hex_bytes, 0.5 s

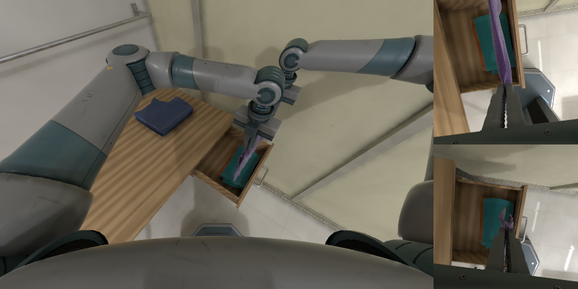R 227 455 461, 0 100 0, 82 0 -57, 5. L 118 456 303, 0 100 0, 82 0 -57, 5. Base. Head 0 54. Camera 1482, 0 82 58, 100 0 0

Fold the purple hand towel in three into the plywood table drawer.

800800800800800800F75800800800800800800FFF800800800800800
